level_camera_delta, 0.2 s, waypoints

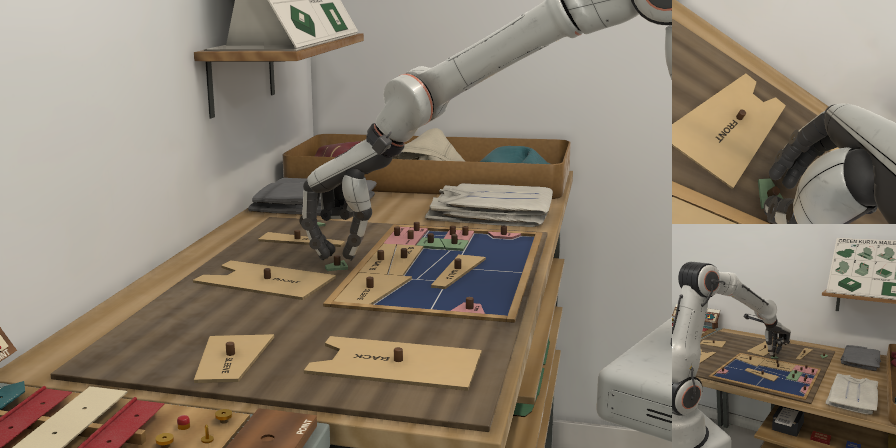R -11 458 1470, 0 100 1, -91 -1 41, 20, tips 22 46 176, 33 87 178, 9 88 178, -14 57 94, -31 56 84. Base. Camera 503, -1 27 96, 100 3 0

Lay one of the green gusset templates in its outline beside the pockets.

R501508500500500500499t500500500m500500500r500500500l501499500 B500500500
